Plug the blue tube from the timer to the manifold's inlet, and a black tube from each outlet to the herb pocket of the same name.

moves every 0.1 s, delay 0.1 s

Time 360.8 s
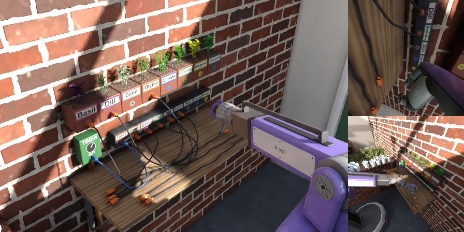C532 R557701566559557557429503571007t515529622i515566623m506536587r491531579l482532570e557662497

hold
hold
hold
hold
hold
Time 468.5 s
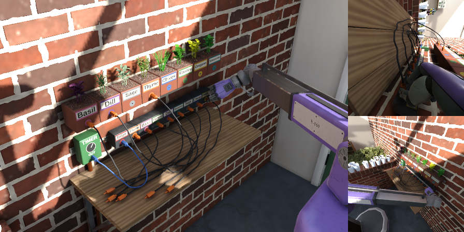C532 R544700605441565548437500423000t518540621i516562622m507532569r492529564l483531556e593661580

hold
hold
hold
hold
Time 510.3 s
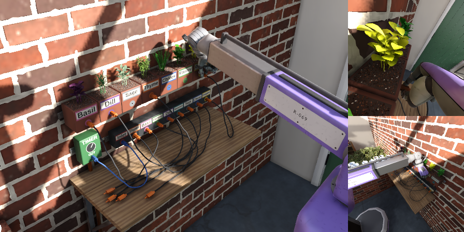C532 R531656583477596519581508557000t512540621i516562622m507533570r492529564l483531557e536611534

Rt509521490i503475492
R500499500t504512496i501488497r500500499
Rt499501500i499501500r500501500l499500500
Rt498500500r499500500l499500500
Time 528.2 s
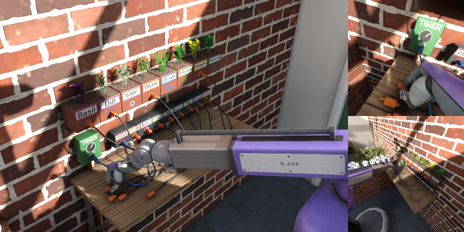C532 R443719474472592473436503577000t515539621i516563622m507532571r492528565l484531557e501667461

R504503503487502516500
R503502503491501511500
R502500501495500506500
R502497499
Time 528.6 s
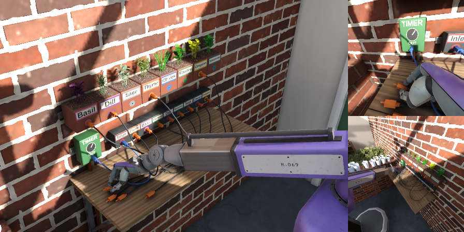C532 R443719475449574456438503578000t515539621i516563622m507532571r492528565l484531557e509675466

R502493499499500501500
R501491499
R501493500
R501496500
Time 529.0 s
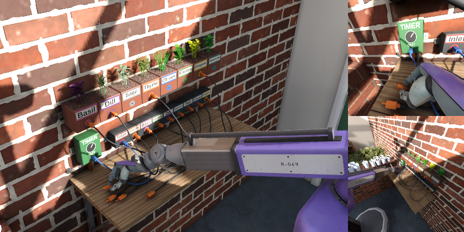C532 R443716475447572455438503578000t515539621i516563622m507532571r492528565l484531557e510674467

hold
hold
hold
hold
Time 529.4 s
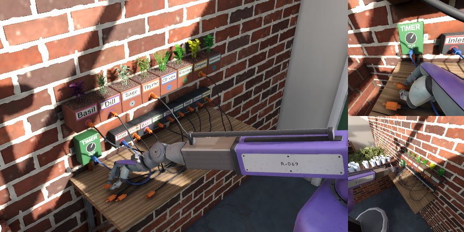C532 R443716475447572455438503578000t515539621i516563622m507532571r492528565l484531557e510673467

hold
R502490499501500500500t502515494i502484496r500501498
R503478498t502516493i502483495
R506461493504501499500t502516493m500500499
R510450486506502497500t502518492i503481494
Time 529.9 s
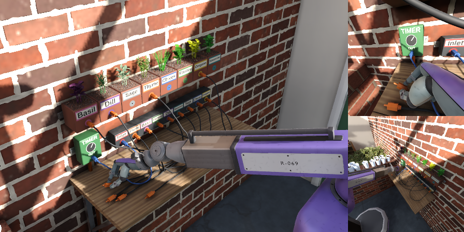C532 R443714475447572455438503578000t515539621i516563622m507532571r492529565l484531557e511670466

R514444476508505495500
R517448468508509492500
R520469465505514487500
R524491468501518483500
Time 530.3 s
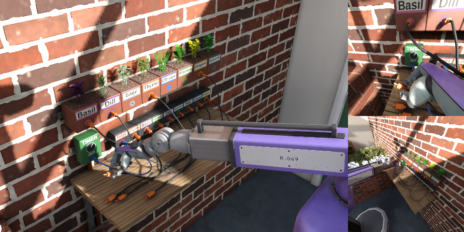C532 R448694467450579465443500582000t515539621i516562622m507532570r492529565l484531557e514652454

R535505481497521480500
R548508498494521479500
R558505514492519480500
R563499525492516482500
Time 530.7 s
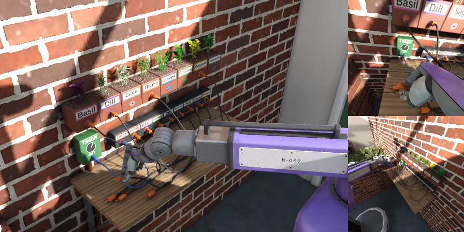C532 R461693459463589475467512594000t515539621i516562622m507532570r492529565l484531557e516643440

R564494532493514484500
R564491535494513486500
R562489537494512487500
R561488538495511488500
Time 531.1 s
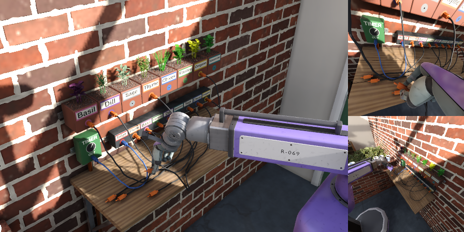C532 R485691470476593473490526596000t515539621i516562622m507532570r492529565l484531557e527637448

R559487540495511489500
R558486542496512490500
R556485545496513491500
R555484547497513491500
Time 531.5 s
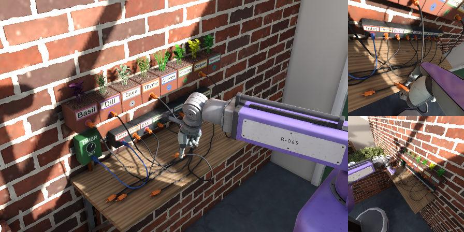C532 R508686485484594470509532594000t515539621i516562622m507532570r492529565l484531557e539631460

R551482550498514493500
R545479553500515494500
R535476558503518497500
R526474562505520499500
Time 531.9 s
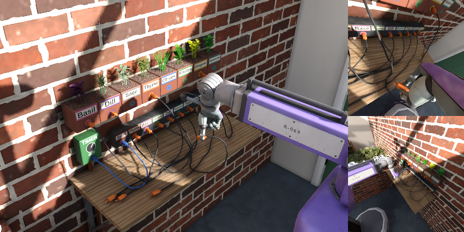C532 R527679503486594470530533590000t515539621i516562622m507532570r492529565l484531557e548624475

R514472564507522501500
R504470564509522502500
R493469564510522502500
R486471563511521503500
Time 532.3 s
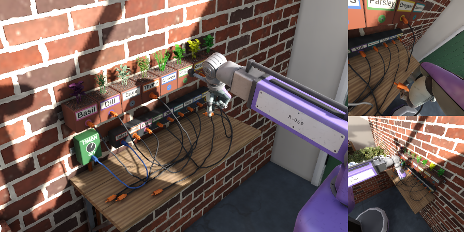C532 R534669527479596483554526580000t515539621i516562622m507532570r492529565l484531557e549616493

R478474560510519503500
R474478555509516503500
R475485545506511502500
R478491534504507501500
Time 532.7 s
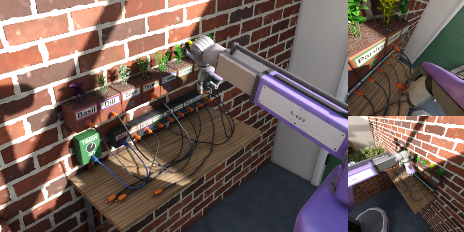C532 R527658551474597501572519567000t515539621i516562622m507532570r492529565l484531557e538609510

R483496523502503501500
R486498516
R493499508
R498499503
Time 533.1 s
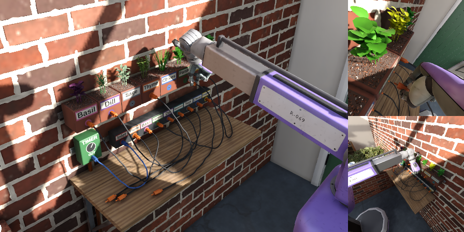C532 R519656562473596506576517563000t515539621i516562622m507532570r492529565l484531557e530608520

hold
hold
hold
hold
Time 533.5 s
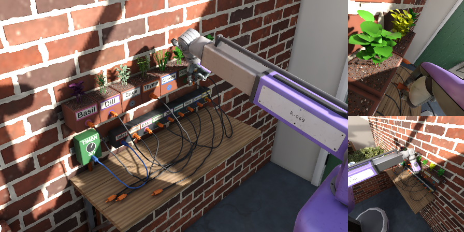C532 R518656563473596506576517563000t515539621i516562622m507532570r492529565l484531557e529608520

hold
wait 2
R501500499
hold
hold
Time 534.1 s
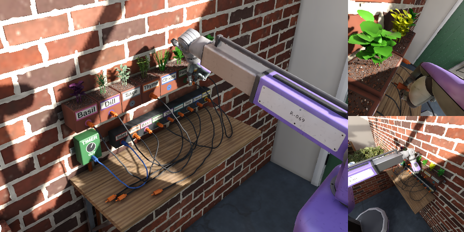C532 R518656562473596506576517563000t515539621i516562622m507532570r492529565l484531557e529608520

hold
R501499500
R500499501
R499500503
R498500504
R497499504
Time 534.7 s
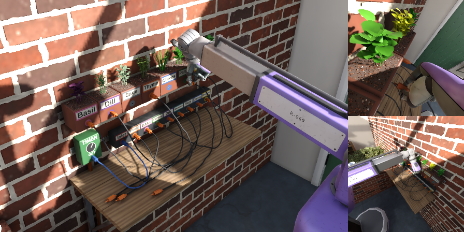C532 R518656563473596506576517563000t515539621i516562622m507532570r492529565l484531557e529608521

R497499503
R497499503
R497499503
R498499502
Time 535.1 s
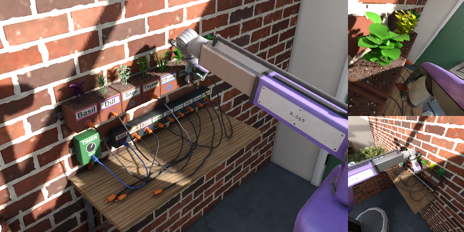C532 R516657564473596506576517563000t514539621i516562622m507532570r492529565l484531557e527608522

hold
R499500501
hold
R499499501t505518493
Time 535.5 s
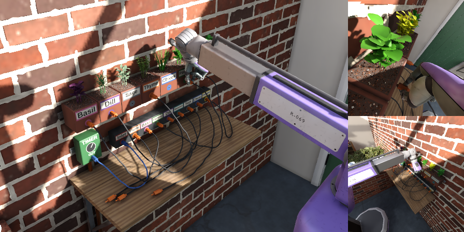C532 R516656565473596506576517563000t513539621i516562622m507532570r492529565l484531557e527608523

hold
hold
hold
R498500502500502500500t506521490i504476492
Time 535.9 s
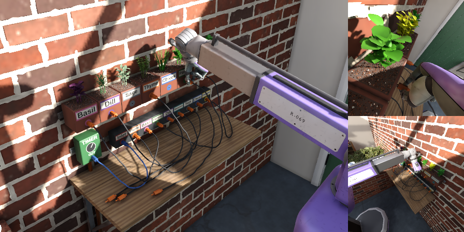C532 R516656565473596506576517563000t513540621i516563622m507532570r492529565l484531557e527608523

R496500503500503500500t506525487i505471489
R495500504500504500500t507526486i506470489
R494500505500504500500
R494501505500505499500i506469488
